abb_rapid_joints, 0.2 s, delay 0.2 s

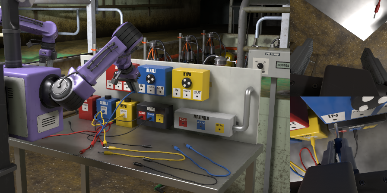R joints 142 31 39 103 -67 -54 76, 611 -177 219, 57 0 -82, 0 -100 0, 13. L joints 166 24 24 105 -4 -96 -6, 441 232 282, -6 13 -99, -91 -42 0, 94. Torso joints 669. Base. Camera -998 -1212 610, 83 51 -22, 52 -85 0
T_ROB_R: MoveAbsJ [142.5,31.0,38.7,103.1,-67.4,-53.9,76.0], vmax, fine, tool0;
T_ROB_R: g_MoveTo 13.3;
T_ROB_L: MoveAbsJ [166.2,23.9,24.0,105.2,-4.3,-95.7,-5.8], vmax, fine, tool0;
T_ROB_L: g_MoveTo 94.0;
Set_torso [669.2];
Set_base [0.0,0.0,0.0];

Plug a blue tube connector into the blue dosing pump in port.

T_ROB_R: MoveAbsJ [141.8,30.6,38.7,102.2,-67.2,-53.8,75.6], vmax, fine, tool0;
T_ROB_R: g_MoveTo 0.0;
T_ROB_L: MoveAbsJ [166.2,23.8,24.0,105.2,-4.2,-95.7,-5.8], vmax, fine, tool0;
Set_base [-0.1,0.0,0.0];
